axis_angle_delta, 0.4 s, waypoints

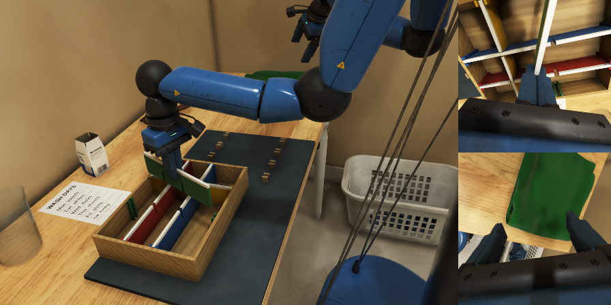R 456 -375 231, 44 -18 -88, 59 -68 44, 94. L 507 320 150, 0 0 -100, 24 97 0, 5. Base. Camera 31 833 616, 45 -72 -53, -87 -49 -9

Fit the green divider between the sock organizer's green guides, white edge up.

right position: 0.0 0.0 0.0; rotation: 0.43 0.53 0.73 0.9
left position: -0.1 3.7 -1.4; rotation: 0.02 0.00 1.00 20.4; gripper: 0.0
base: 0.0 -0.1 0.0
